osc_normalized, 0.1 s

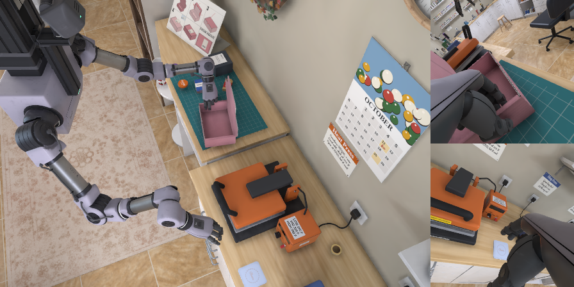R 592 -425 225, 0 0 -100, 100 0 0, 96, tips 15 -12 123, 26 105 124, 5 106 125, -16 106 122, -40 102 103. L 570 321 63, 0 0 -100, -11 99 0, 17, tips 16 -31 124, 22 -62 125, 5 -63 125, -12 -42 61, -27 -39 55. Base. Camera 678 -870 1497, -3 55 -83, 100 2 -3

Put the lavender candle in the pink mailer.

[0.000, 0.000, 0.000, 0.000, 0.000, 0.000, -1.00, 0.000, 0.000, 0.000, 0.000, 0.000, 0.000, 0.000, 0.000, 0.000, 0.000, 0.000, 0.000, 0.000, 0.000, 0.000, 0.000, 0.000, 0.000, 0.000, 0.000, 0.000, 0.66, 0.000, 0.000, 0.000, 0.000, 0.000, 0.000, 0.000, 0.000, 0.000, 0.000, -0.001, 0.007, 0.000, 0.001, 0.007, 0.000, 0.000, 0.000]
